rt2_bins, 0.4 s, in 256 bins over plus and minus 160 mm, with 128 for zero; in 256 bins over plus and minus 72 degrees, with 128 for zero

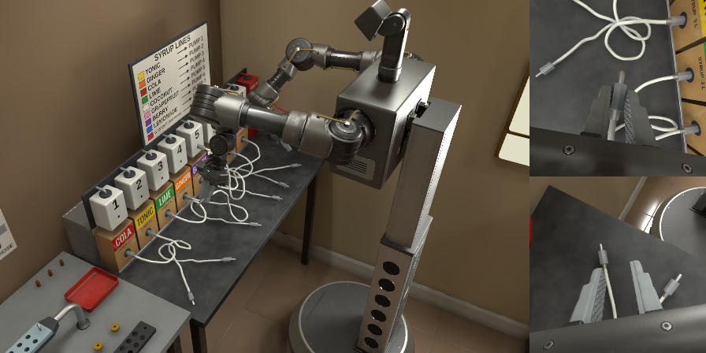R 467 -170 151, -38 -38 -85, -71 71 0, 29. L 519 317 192, 11 41 -90, 96 -27 0, 17. Camera -325 1288 1295, 41 -67 -62, -84 -53 1

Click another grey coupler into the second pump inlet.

0 136 112 97 124 132 127 188 155 162 142 138 124 71 255
